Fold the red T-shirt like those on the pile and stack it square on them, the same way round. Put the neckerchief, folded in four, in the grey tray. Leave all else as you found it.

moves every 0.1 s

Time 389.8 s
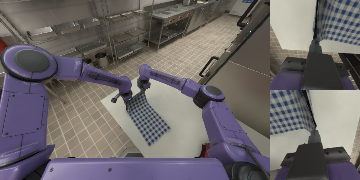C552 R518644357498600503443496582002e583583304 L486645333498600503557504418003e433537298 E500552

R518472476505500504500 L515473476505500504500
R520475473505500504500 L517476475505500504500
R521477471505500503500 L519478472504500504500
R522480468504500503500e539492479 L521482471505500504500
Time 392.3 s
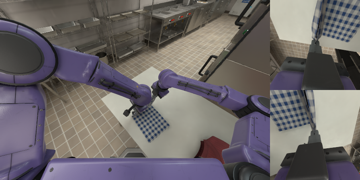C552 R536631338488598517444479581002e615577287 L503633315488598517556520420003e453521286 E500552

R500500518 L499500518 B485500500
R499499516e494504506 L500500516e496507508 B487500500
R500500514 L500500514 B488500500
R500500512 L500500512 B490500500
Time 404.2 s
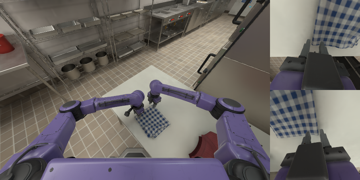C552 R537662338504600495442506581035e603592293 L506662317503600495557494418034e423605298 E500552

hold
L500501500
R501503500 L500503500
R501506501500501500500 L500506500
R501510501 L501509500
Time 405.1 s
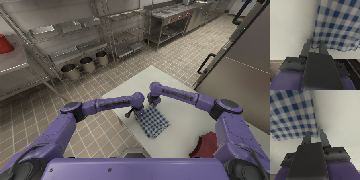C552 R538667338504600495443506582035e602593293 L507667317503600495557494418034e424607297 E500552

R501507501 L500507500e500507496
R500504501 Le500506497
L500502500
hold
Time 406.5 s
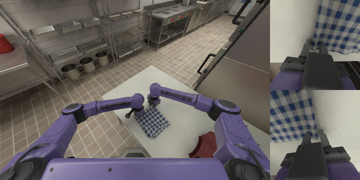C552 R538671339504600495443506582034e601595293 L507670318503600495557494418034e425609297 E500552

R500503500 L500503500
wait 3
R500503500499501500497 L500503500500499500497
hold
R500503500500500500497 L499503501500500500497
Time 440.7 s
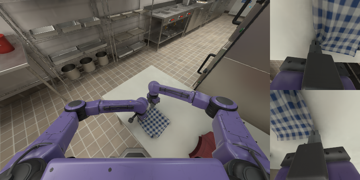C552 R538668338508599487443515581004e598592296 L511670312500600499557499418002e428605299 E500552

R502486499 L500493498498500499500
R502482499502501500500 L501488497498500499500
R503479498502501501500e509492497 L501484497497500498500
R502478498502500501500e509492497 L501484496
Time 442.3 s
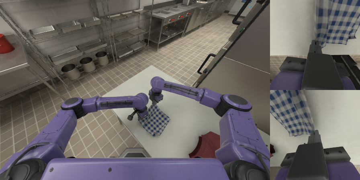C552 R540655336507599491443511582003e604586294 L511661311504600494557493418002e426601300 E500552

R503493494504504498500 L498501502503504496500
R504489490506507497500 L496501504506507493500
R505487486506509497500 L495502505508509491500
R503485485507510496500 L495502505509510490500
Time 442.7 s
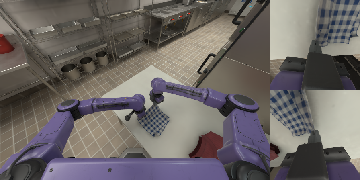C552 R541652333509600497451507587003e607583292 L510661312512599500550494413002e422603299 E500552

R503486485507510496500 L496503506509510489500
R501487486507510495500e505492498 L497503506509510489500e476513484
R500489487507510495500 L497503506509510489500
R498489488506510495500 L498503504509510489500
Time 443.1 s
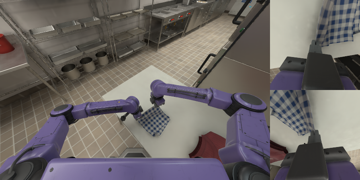C552 R541647328515599504462502592003e609580291 L509662314526596509538498408002e414607294 E500552

R497490489505510494500 L498503504508510488500
R496490490504510493500 L498504503506510487500
R495491490503510491500 L498504503504510486500
R494491490502510491500 L499505502504510486500e479509480
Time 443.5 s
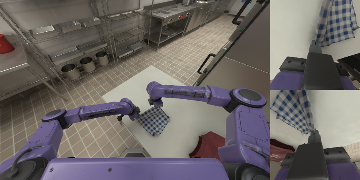C552 R540644325522597507472500596003e606576294 L509663315539591511528500404002e406609288 E500552

R494492489502510491500 L499506501503509486500e481509480
R494493489502509492500 L500506501503509486500
R494494490502508493500 L500506501503508488500
R495496492501507494500 L500505501503507490500
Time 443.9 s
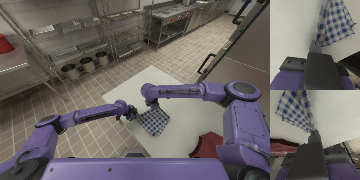C552 R538641321534594506483499599003e600571298 L509665315556582509516500401002e400612282 E500552

R496497495501505495500 L500504501502505493500
R498498497
R499499499 L500501500
R500500499500501500500
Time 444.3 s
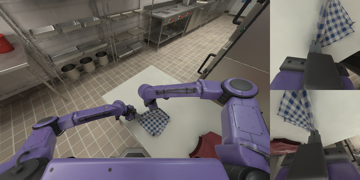C552 R537641320537593506487499599003e596568300 L509666316560579508513500401002e399612280 E500552

L500501499500500500500
hold
hold
L499500500
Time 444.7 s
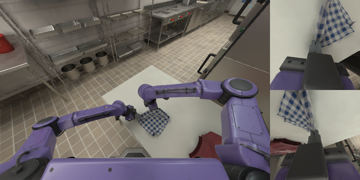C552 R537641320537593505487499599003e596568300 L509666315561579508513500401002e398612280 E500552

L499500501500500500540
L500500503500500500540
L500500505500500500529
L500500507
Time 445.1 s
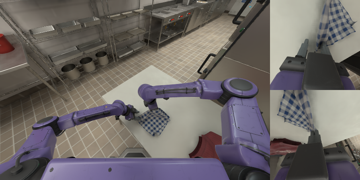C552 R537641320537593506487499599003e596568300 L509666317561579508513500401046e398612280 E500552

L499500507
L499500506
hold
L500499501
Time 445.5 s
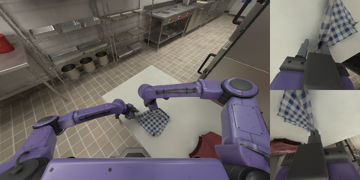C552 R537641320537593506487499599003e596568300 L508666318561579508513500401046e399611281 E500552

hold
hold
hold
L500499500497502500494
L500498500494505499500
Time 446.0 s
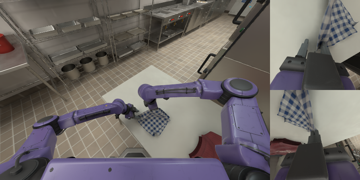C552 R537641320537593506487499599003e596568300 L508666318561579507513500401044e399611281 E500552

L500497499490508499500e506497507
L500496498487511498496
L500496497485512498500
L500496498484512498500
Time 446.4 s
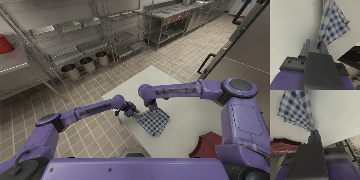C552 R537641320537593506487499599003e596568300 L508665318562578489501486401036e401610284 E500552

L501496497484512498500
L502497497484512498500
L504498494484513497500e523504512
L506498492484513498500e525506511
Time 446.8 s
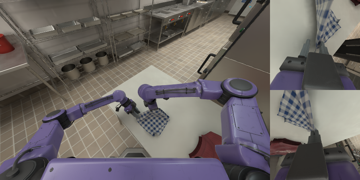C552 R537641320537593506487499599003e596568300 L509664317560572466486467406036e408610288 E500552

L508498490485512498500
L509499489486510498500
L509500489489508498500
L507500491492506499500
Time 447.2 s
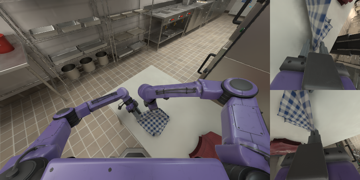C552 R537641319537593506487499599003e596568300 L512663313556563447474453416036e416612291 E500552

hold
L502500498498502500500
hold
hold
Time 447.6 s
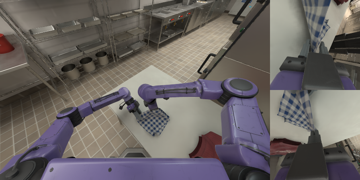C552 R537641320537593506487499599003e596568300 L513663312555561442470449419036e419612292 E500552

hold
L499500500500500500496
hold
L499500500500500500496
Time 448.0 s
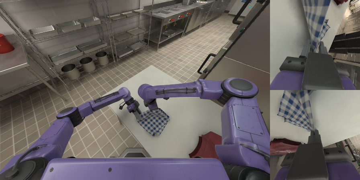C552 R537641320537593506487499599003e596568300 L513663312555560442470449419028e419612292 E500552

hold
L500500500500499500496
hold
L500500500500500500496
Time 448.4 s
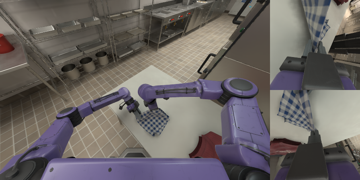C552 R537641320537593505487499599003e596568300 L513663312555560443471449419020e418612292 E500552

hold
L501500499500500500496
hold
L500500499500500500496
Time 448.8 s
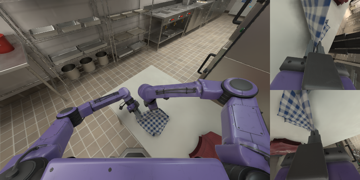C552 R537641320537593505487499599003e596568300 L513663312555560443471449419012e418612292 E500552

hold
L500500500500500500497
hold
L500500500500500500497
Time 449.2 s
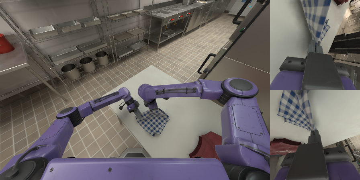C552 R537641320537593506487499599003e596568300 L513663312555560442471449419007e419612292 E500552

hold
hold
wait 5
R500497499499500502500 L499495500502499503500
R501495498499500504500 L499490499505498507500
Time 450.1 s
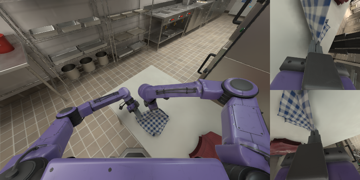C552 R537640319536593505487500599003e596568300 L513663312554562443472450418007e418611292 E500552

R502492496498501506500e515503492 L498483499509497511500
R503490495498501508500 L498478498511497513500
R504489494498502509500 L497475498513496515500
R504488495498502510500 L497474498513496516500e493471510
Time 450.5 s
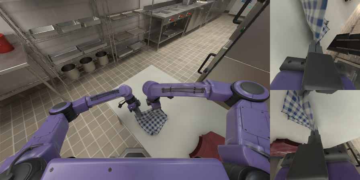C552 R538637318529596503488500599003e602568296 L512656311547575453481456412007e414604295 E500552

R503488494497502510500 L496474498513496516500e498471511
R503488494497501510500 L496474498513496516500
R503489494497501510500 L496474498513496516500
R504489494498501509500 L496474499513496516500
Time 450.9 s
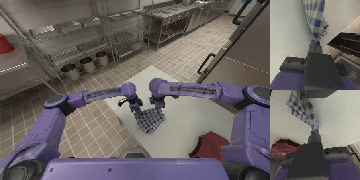C552 R539633316515599499490503599003e609569291 L510646311531590470495470405007e414594299 E500552

R505489493498502509500 L496474499513496516500
R505489493498502510500 L496474499513496516500e513465512
R504489494497502510500 L495472498513496516500e516463511
R503487495497502510500 L495471498513497515500e516463509
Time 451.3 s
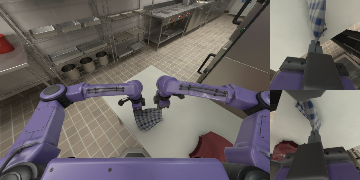C552 R541629314504600496492504600003e616569285 L509637310514598486504486401007e418581304 E500552

R500483496500502508500 L494467499512498513500e513462507
R497477498503504506500e510496489 L492464501512501509500
R492466498507506503500e504489495 L489458503512504505500
R486456498509507501500 L485453506512506503500
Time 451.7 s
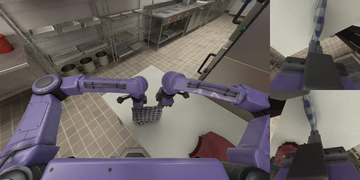C552 R539620313497600501497499600003e619568281 L506624311504600501503501400007e420569305 E500552

R481450497511508500500 L481451509511507501500
R477450496511508500500 L478453511511508500500
R475456497510509500500e482470511 L476459513510509500500e475482488
R473463498509509499500 L474464513509510500500e473490487
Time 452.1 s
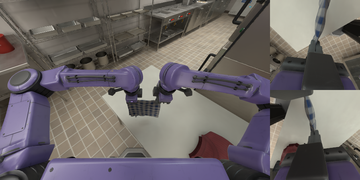C552 R532604312498599514507487599003e615558284 L499608315505599514493514401007e414559302 E500552

R469470501508510499500 L470469514508510500500e470496485
R465473504507510499500 L466472516507510499500e466499482
R459475505507510499500 L462475518507510499500e462504479
R455477506507510499500 L459478519507510499500e463506477
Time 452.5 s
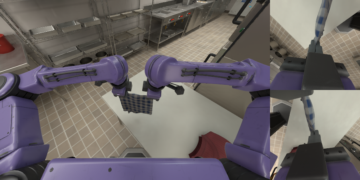C552 R521595313501598521517479596003e603547290 L489600319508598521483522404007e402558296 E500552

R454482507507509499500 L458482519507509499500e464511476
R456486508506508499500 L460485519507508499500
R463491507505507500500 L466490516505507499500
R472494506504505500500 L474494513504505500500
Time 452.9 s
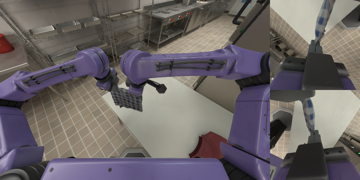C552 R506590315506596528526472592003e587538295 L475594326512595527474529408007e391562287 E500552

R484496503 L485497507502503500500
hold
hold
R501500500 L501500500
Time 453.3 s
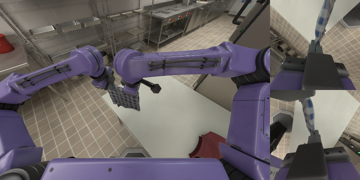C552 R502589316506595530528470591003e583536295 L471593328513595528472531409007e388563285 E500552

hold
hold
hold
R500500500
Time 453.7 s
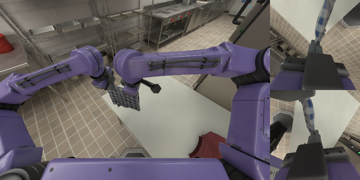C552 R502589316506595530528470591003e583536295 L471594328513595529472531409007e388563285 E500552

hold
hold
hold
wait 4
B500500499
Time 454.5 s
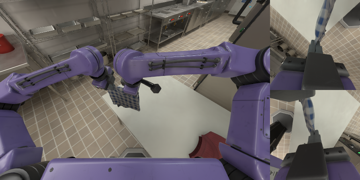C552 R502589316506595530528470591003e583536295 L471593328513595529472531409007e388563285 E500552

B498500494
B495500486
B492500476
R502499498501501500500 B489500467
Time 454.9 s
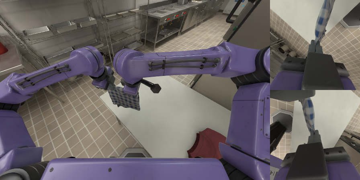C552 R502589316506595530528470591004e583536295 L471594328513595528472531409007e388563284 E500552

L502499499 B487500459
B484501451
B482501444
L501500500500501500500 B479501438
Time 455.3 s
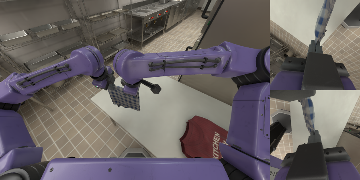C552 R502589316506595530529469591004e583536294 L471594328513595528472531409007e388563285 E500552

B477501433
B475502426
R501500499 B474502420
L501499499 B473502417
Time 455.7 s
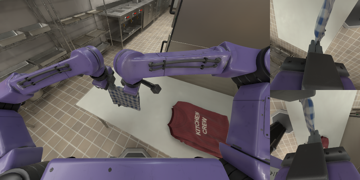C552 R502589316506595530529469591004e580536298 L471594328513595528471531409007e386563283 E500552

B472502416
B471503413
B471503411
B471503412
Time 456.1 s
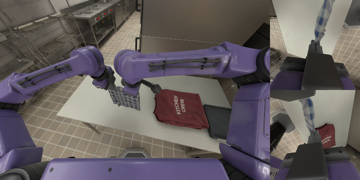C552 R502589316506595530529469591004e580536299 L471593328513595528471531409007e386563283 E500552

R500499499 B471503414
B471503415
B472503417
B473502421
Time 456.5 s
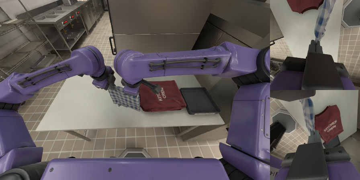C552 R502589316506595530529469591004e580536298 L471593328513595528471531409007e386563283 E500552

B475502426
B476502430
B478502433
B480502440
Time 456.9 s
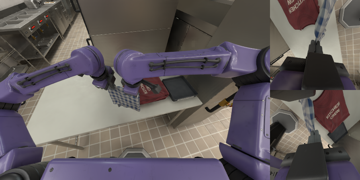C552 R502589316506595531529469591004e581536298 L471593328513595528471531409007e386563284 E500552

B483502448
R499500500 L499500500 B485501456
B488501463
B491501471
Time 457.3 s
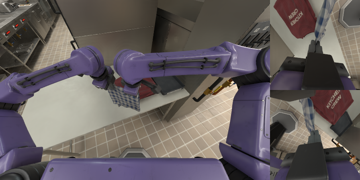C552 R502589316506595531529469591004e582536296 L471593328513595528471531409007e387563284 E500552

L498500500 B494501479
R499500501 B496501488
hold
hold
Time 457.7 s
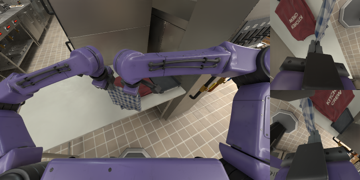C552 R502589316506595531529469591004e582536295 L471593328513595528471531409007e387563285 E500552

hold
hold
hold
hold
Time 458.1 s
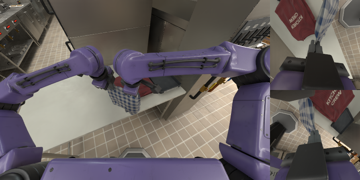C552 R502589316507595530529469591004e582536295 L471593328513595528471531409007e388563285 E500552

hold
hold
B500500500
hold
